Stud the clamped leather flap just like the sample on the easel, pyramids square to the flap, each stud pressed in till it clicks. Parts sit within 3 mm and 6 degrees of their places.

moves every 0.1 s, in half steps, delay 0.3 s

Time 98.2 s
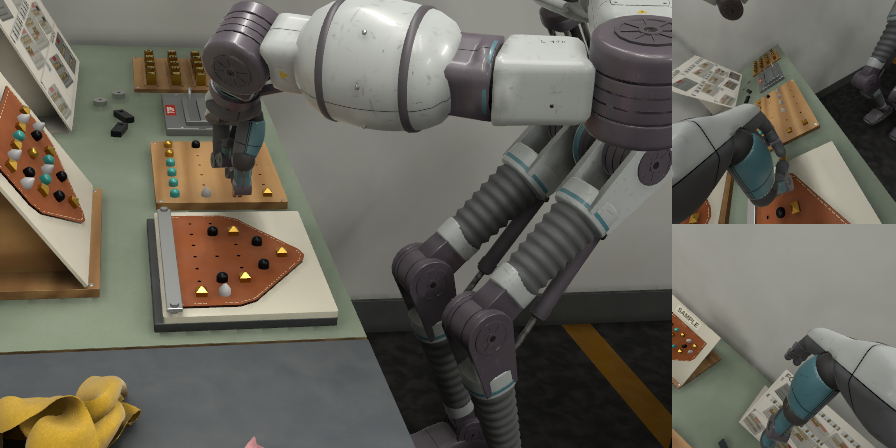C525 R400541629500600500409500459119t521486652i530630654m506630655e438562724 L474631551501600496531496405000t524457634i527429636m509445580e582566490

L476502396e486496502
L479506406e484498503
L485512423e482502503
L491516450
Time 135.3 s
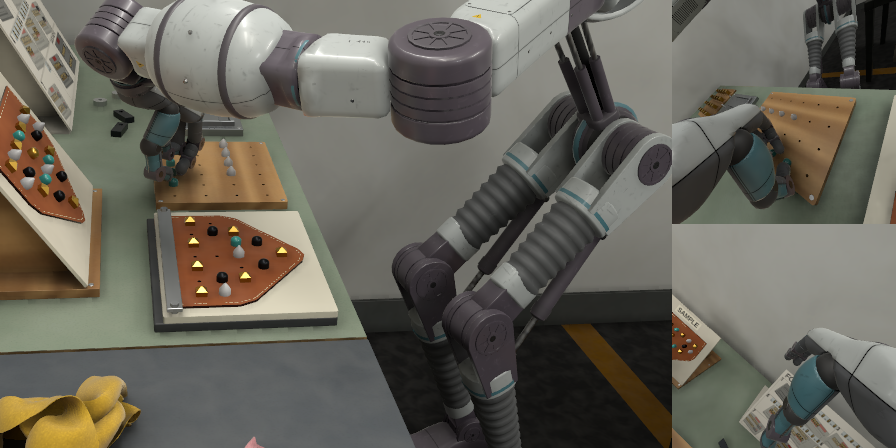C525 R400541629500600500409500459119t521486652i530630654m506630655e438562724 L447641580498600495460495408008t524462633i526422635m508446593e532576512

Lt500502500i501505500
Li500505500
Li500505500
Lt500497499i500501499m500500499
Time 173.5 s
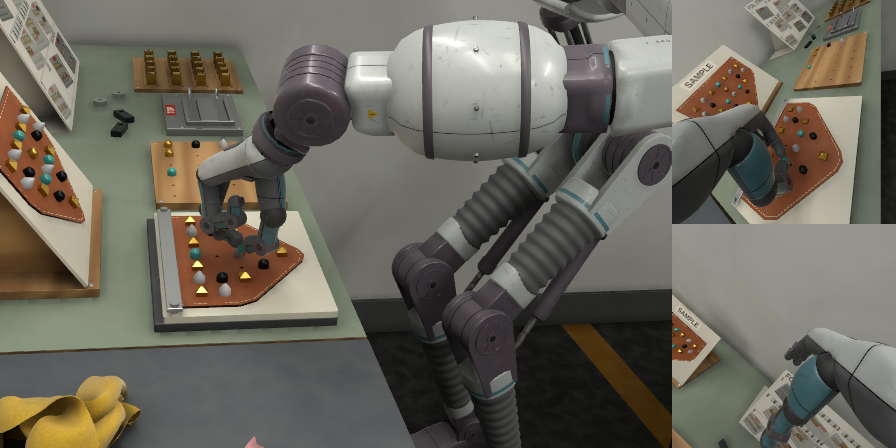C525 R400541629500600500409500459119t521486652i530630654m506630655e438562724 L479635512504600498584495446000t523457634i527430636m509444579e607560489

hold
hold
hold
L498508501
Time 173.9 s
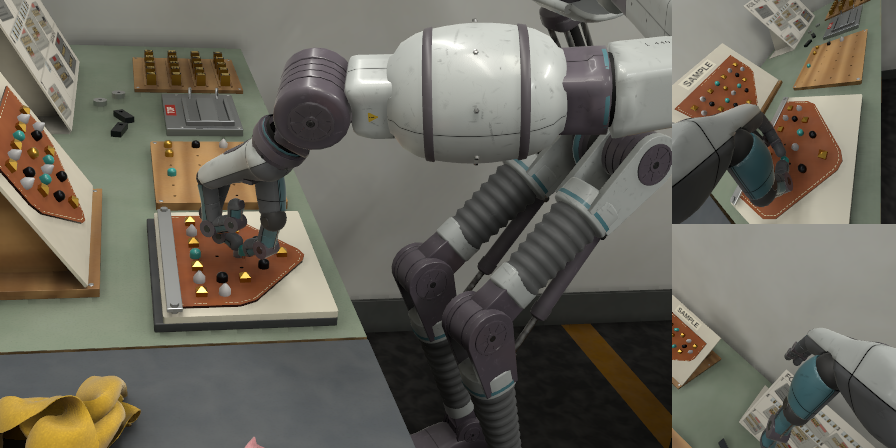C525 R400541629500600500409500459119t521486652i530630654m506630655e438562724 L479635512504600498584495446000t523457634i527430636m509444579e607560489

L496516501
L496518501
L498512501
L500508500
L500508500
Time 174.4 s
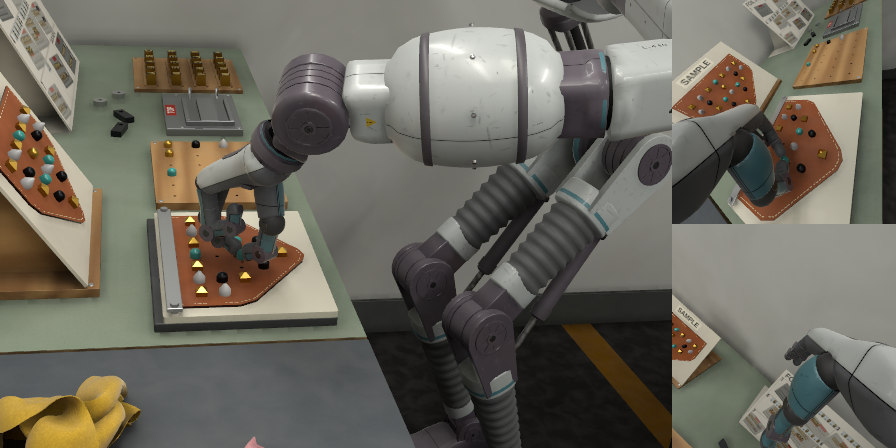C525 R400541629500600500409500459119t521486652i530630654m506630655e438562724 L478637512505600498584495446000t523457634i527430636m509444579e606561489

hold
hold
hold
L500508500
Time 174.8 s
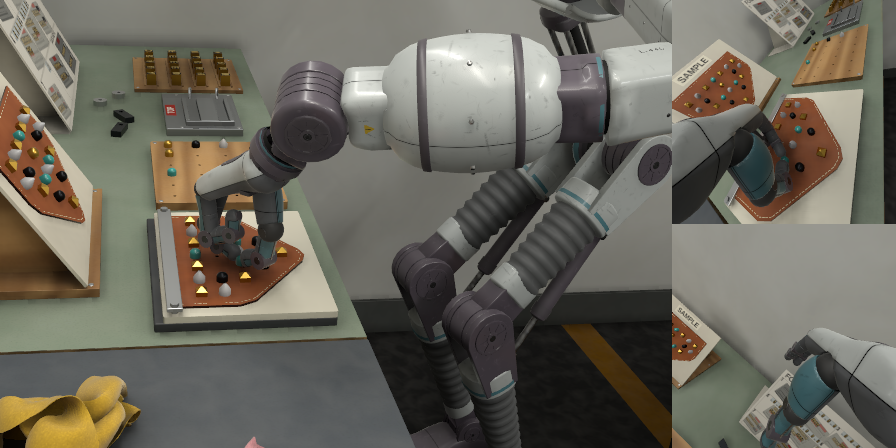C525 R400540629500600500409500459119t521486652i530630654m506630655e438562724 L478639512505600497584495446000t523457634i527430636m509444579e606562489

L500514500
L500520500
L500522500
hold
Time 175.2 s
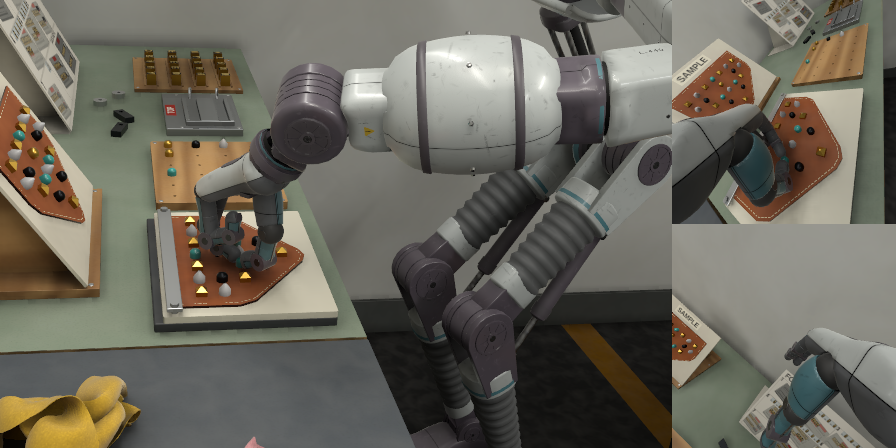C525 R400540629500600500409500459119t521486652i530630654m506630655e438562724 L478640512504600497584495446000t523457634i527430635m509444579e606562489

Lt503490496i501507497
Lt502490497
hold
hold
L500506500t501495499i501504499
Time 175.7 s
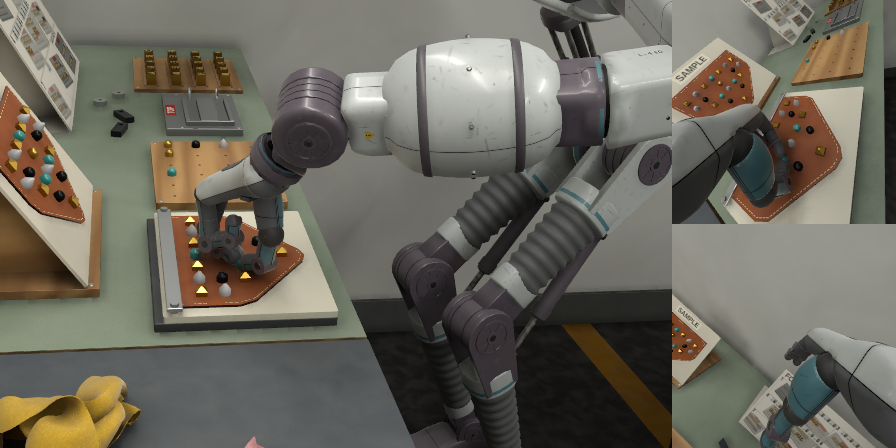C525 R400540629500600500409500459119t521486652i530630654m506630655e438562724 L478641512504600497584495446000t524458633i527430634m509444579e606563489

L500496500t501500500i500501500
L500486500t500501500i500499500
L499474504t500502499
L493462523498502501500i500498500e493484498
L484460545t500505500i499493500m500501506
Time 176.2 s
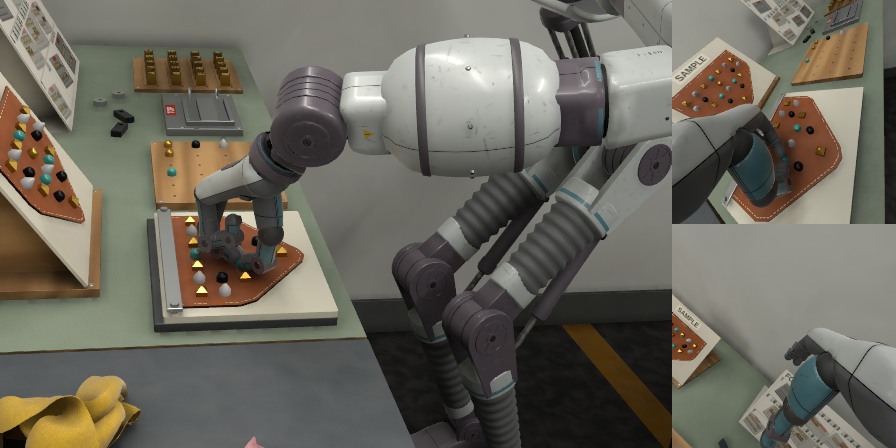C525 R399541629500600500409500459119t521486652i530630654m506630655e438562724 L478640512505600498584495446000t524458633i527430635m509444579e606563489

L472468572500504500500t500503500m500500507
L464482593501504497500m500500507
L459492605500506500500t501500500m499500507
L457496605500506500500i500499500m499501506e438512502
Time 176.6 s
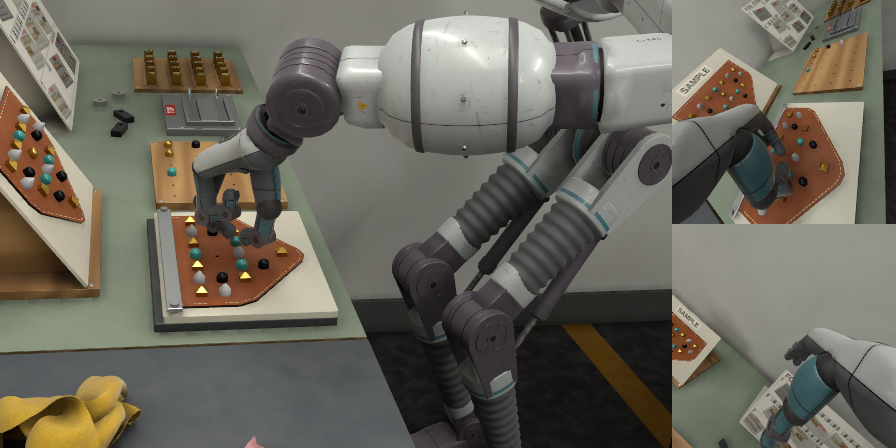C525 R400540629500600500409500459119t521486652i530630654m506630655e438562724 L476633518504600497583495445006t524461633i527426635m509445582e605560489

L460500607500506500500m500501505e432510504
L459500605500504500500e427512508
L462504606500506500500m500500502e426516510
L459500605e423514514
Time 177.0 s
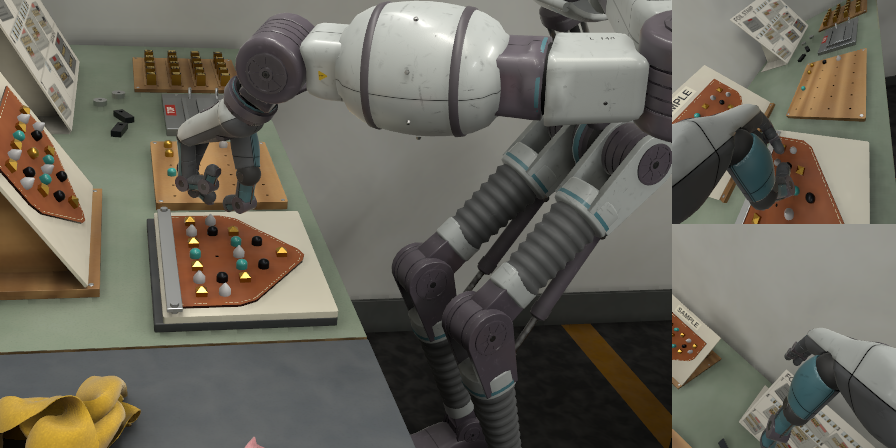C525 R400541629500600500409500459119t521486652i530630654m506630655e438562724 L468631538505600497581494442008t524462633i526422635m508445591e594563489

L460500607500506500500e419516517
L459500605500506500500e418514519
L461502604501506502500e417514524
L461502604501504502500
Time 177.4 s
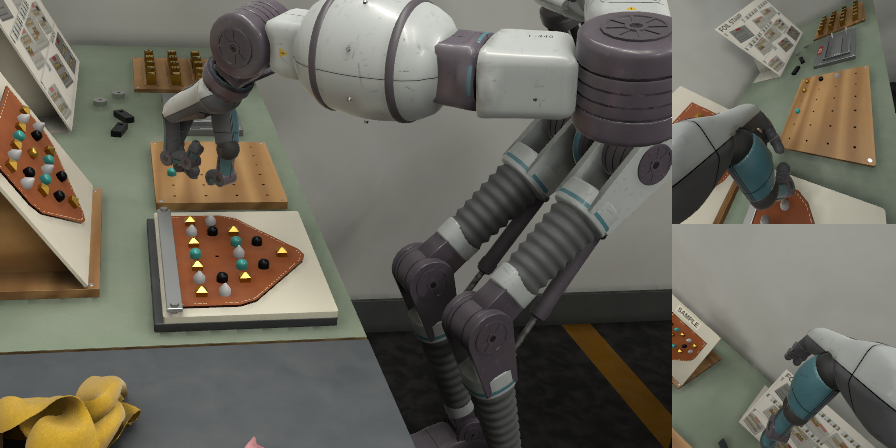C525 R400541629500600500409500459119t521486652i530630654m506630655e438562724 L460632559505600496579494439008t524462633i526422635m508446593e579565491

L460498607501504502500
L460500607500506500500
L459502605500506500500e411514542
L460504602500506500500e414512546
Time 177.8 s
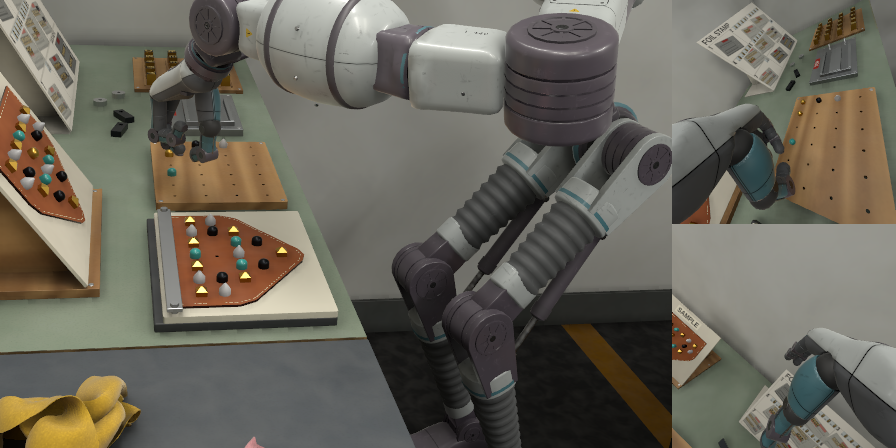C525 R400540629500600500409500459119t521486652i530630654m506630655e438562724 L452632580504600496577494437008t524462633i526422635m508446593e562568495

L465512590501506502500e426514544
L472524573e443520539
L484530543501504502500
L493524519
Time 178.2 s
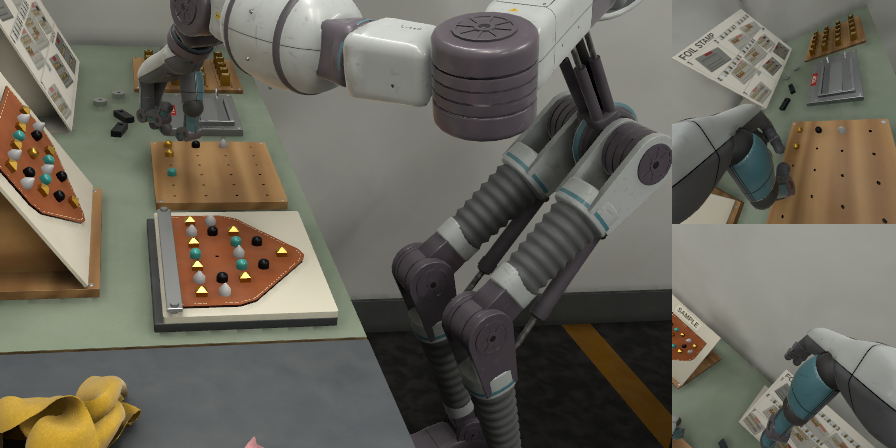C525 R400541629500600500409500459119t521486652i530630654m506630655e438562724 L444632601505600496574494433008t524462633i526422635m508446593e543571504

L499516503
L502510499
hold
L500504500
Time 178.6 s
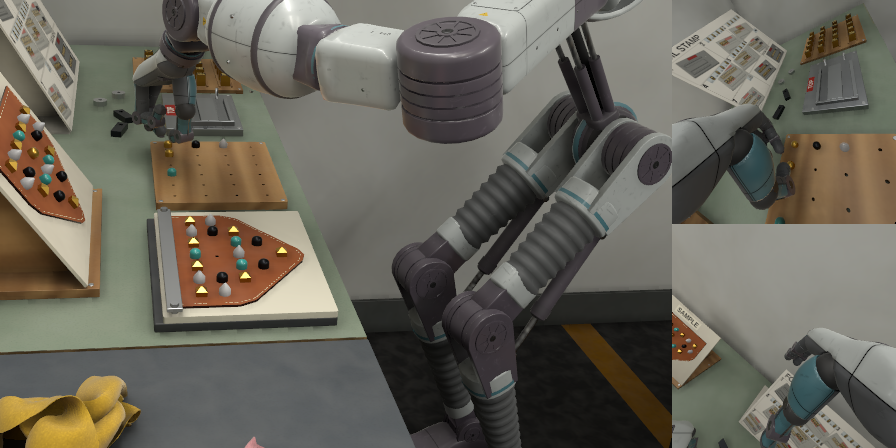C525 R399541629500600500409500459119t521486652i530630654m506630655e438562724 L441637608504600496573494432008t524462633i526422635m508446593e535575510

hold
hold
hold
L499510498
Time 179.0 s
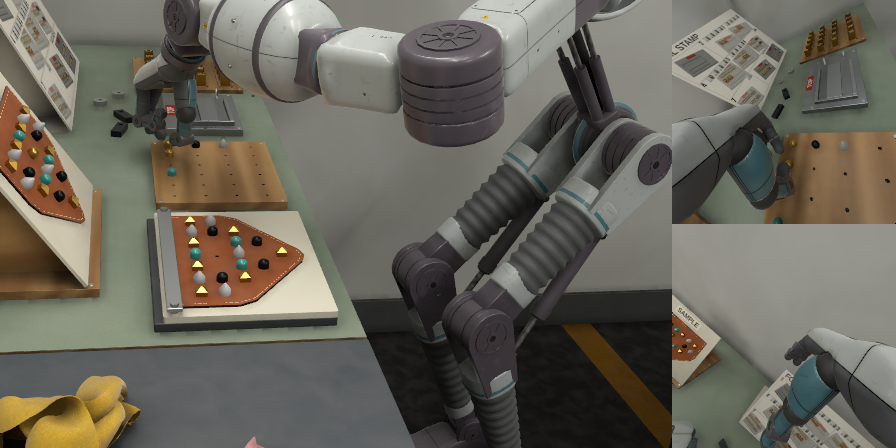C525 R400541629500600500409500459119t521486652i530630654m506630655e438562724 L441638608504600496573494432008t524462633i526422635m508446593e535576510

L499518498
L500524500
L500518500t500498500i500501500
L500514500t499495500i500504500
L500508500
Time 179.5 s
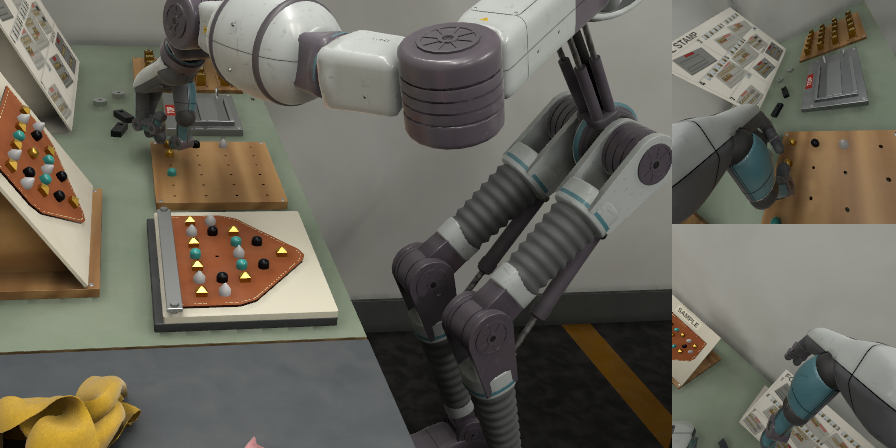C525 R400541629500600500409500459119t521486652i530630654m506630655e438562724 L441640608504600496573494432008t524462633i526422635m508446593e536577510

Lt500496500i501504500
Li500504500
Lt500502500i500504500
Li500504500
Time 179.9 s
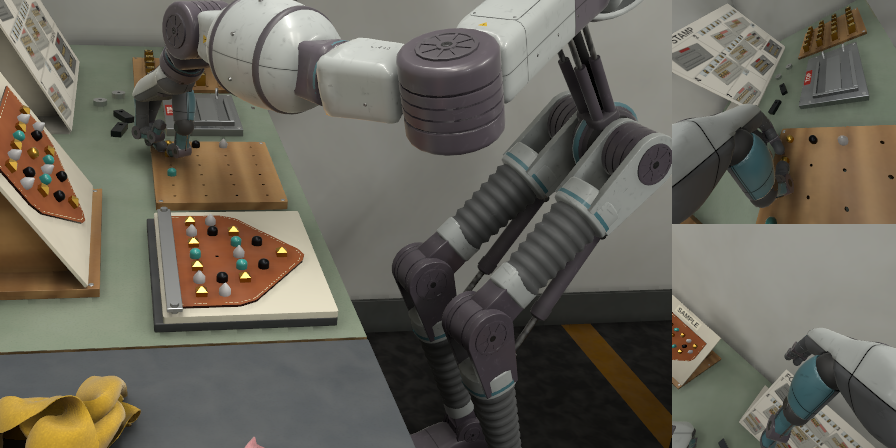C525 R400541629500600500409500459119t521486652i530630654m506630655e438562724 L441643608504600496573494432004t524459633i526424635m508446593e536578510

Lt500503500i500504500
Li500505500
hold
L500496500t501497499i500501499
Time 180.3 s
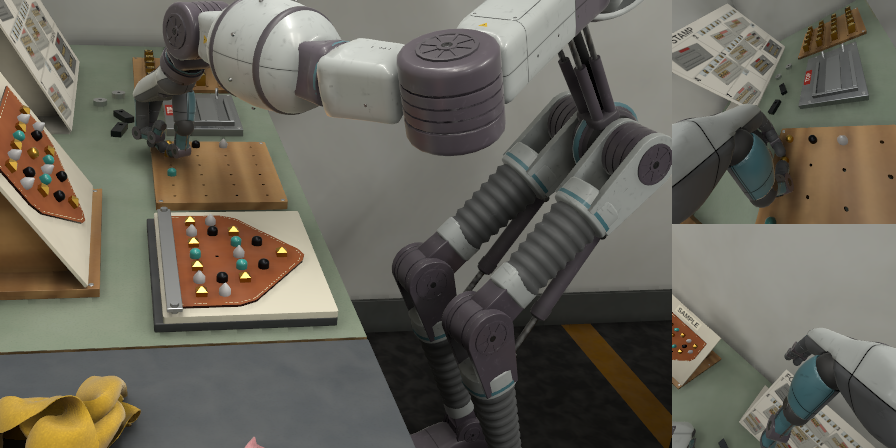C525 R400541629500600500409500459119t521486652i530630654m506630655e438562724 L441643608504600496573495432001t524459633i527429635m508446593e536578510

L500486500t501495499i501502498m500500497
L503468491500502500500m500501496
L509448474500506500500t501494498i501504498e515466481
L517446447500508500500m500500496e534460468
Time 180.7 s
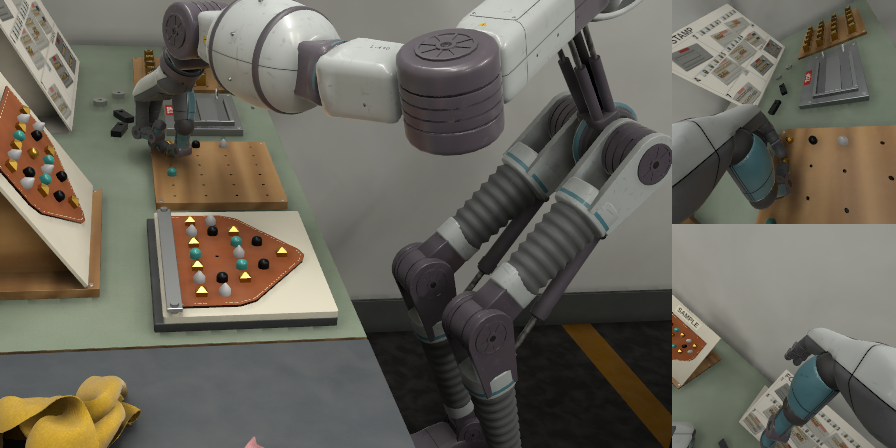C525 R400541629500600500409500459119t521486652i530630654m506630655e438562724 L441643608504600496573494432001t524460633i527432636m508446593e536578510

L525456419500512500500t500493498i500505498m500500496e558466457
L534476400501514497500i501506497m500500496e572478455
L535488391501516497500t501492497m500500496e579484457
L535498389501516497500t501492496i501508496m500500496e577488464
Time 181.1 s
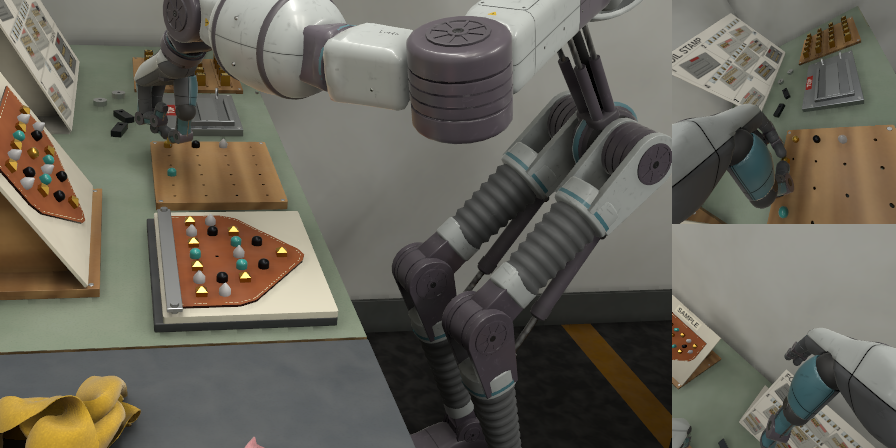C525 R399541629500600500409500459119t521486652i530630654m506630655e438562724 L442636605503600496571495430000t524459633i528431635m508446589e539573507

L535500389500516500500e574490469
L533500389500516500500t502491496m500499497e573490471
L535500389499516498500e564494478
L535500389499516498500e561494481
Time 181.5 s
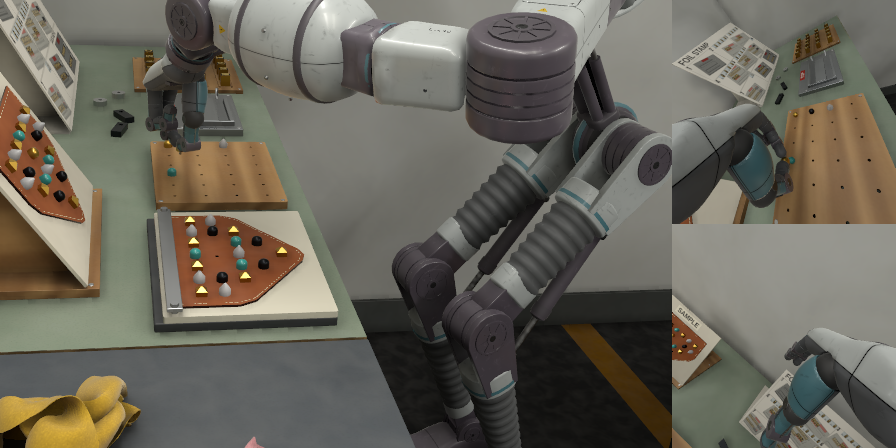C525 R400540629500600500409500459119t521486652i530630654m506630655e438562724 L449631583503600496563495422000t523458634i527431636m508446583e554569499

L535502389499516498500m500499498e557490482
L535502389499516498500
L535500389499516498500
L535500391499516498500
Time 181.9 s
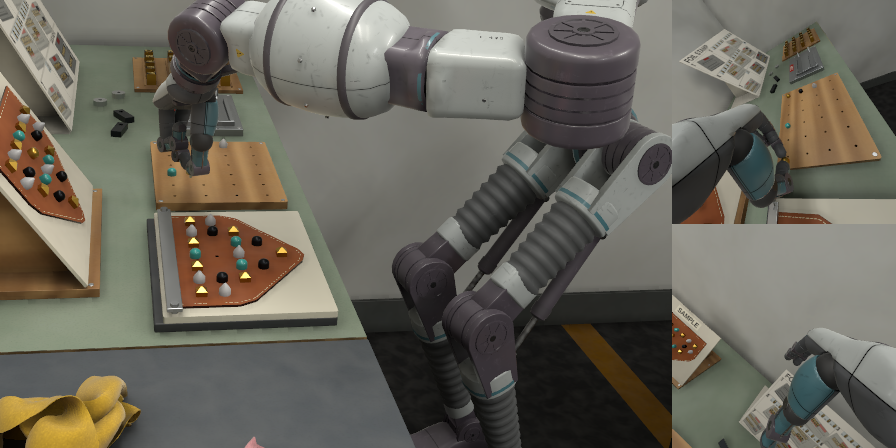C525 R400540629500600500409500459119t521486652i530630654m506630655e438562724 L456631561502600495554495416000t524458634i527431636m508445581e568568494

L535502391499516498500e537490493
L533504396499516498500e532492494
L528508408499516498500e520494496
L521514433499514498500e512500498
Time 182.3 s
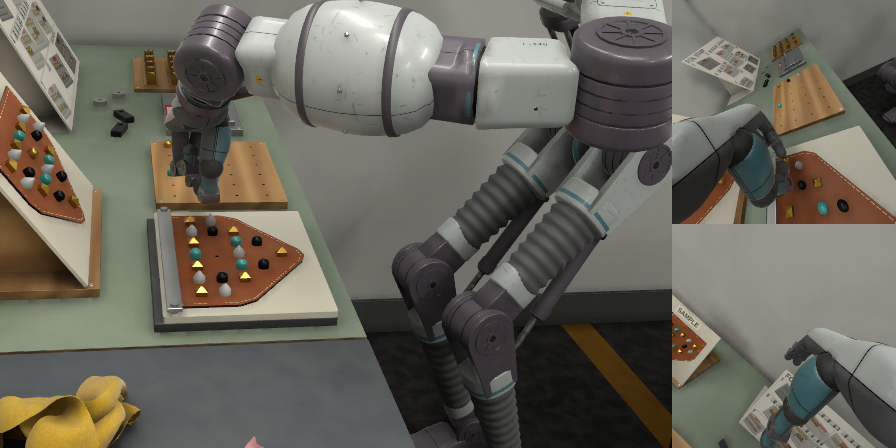C525 R400541629500600500409500459119t521486652i530630654m506630655e438562724 L463631539502600495544495410000t524458634i527431636m508444579e578567491

L511518461499510498500
L504518484499506498500
L501514497
L500506500
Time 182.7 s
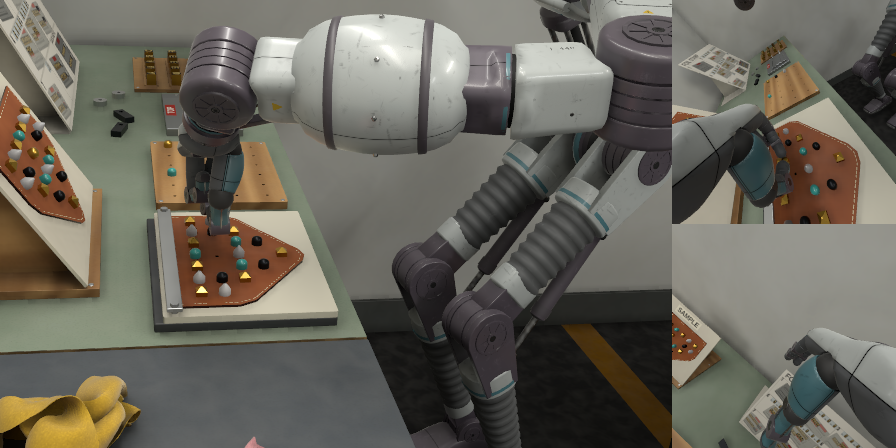C525 R400541629500600500409500459119t521486652i530630654m506630655e438562724 L469633521501600496534496406000t524458634i527431636m508444579e584566490

L500502500498500501500
hold
L500502500
hold
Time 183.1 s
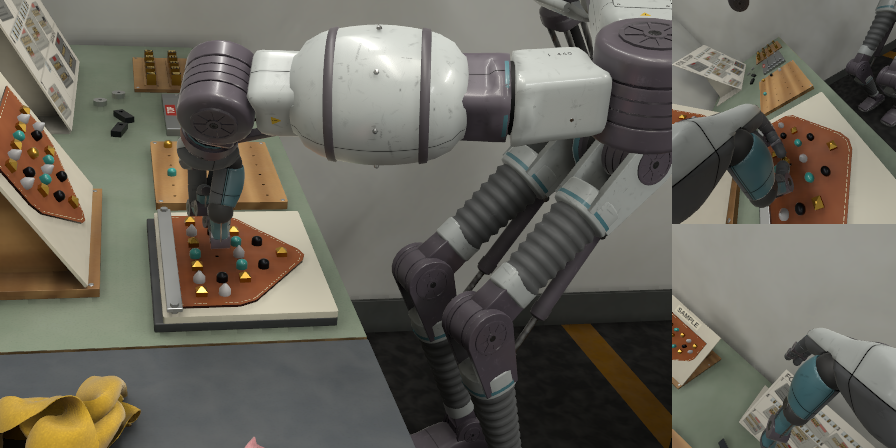C525 R400541629500600500409500459119t521486652i530630654m506630655e438562724 L470635519502600496531495405000t524458634i527431636m508444579e583567490

hold
hold
L499506503
L497514503
